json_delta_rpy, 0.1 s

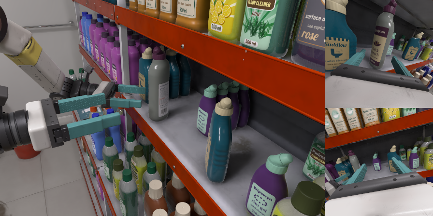R 459 175 186, 96 26 1, 26 -96 0, 88. L 567 442 76, 95 -30 -4, -30 -95 0, 92. Camera 467 -283 431, 21 85 -48, 97 -23 2

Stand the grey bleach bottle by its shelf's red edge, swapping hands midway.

{"left": {"position": {"x": -15.8, "y": 5.0, "z": 1.7}}}
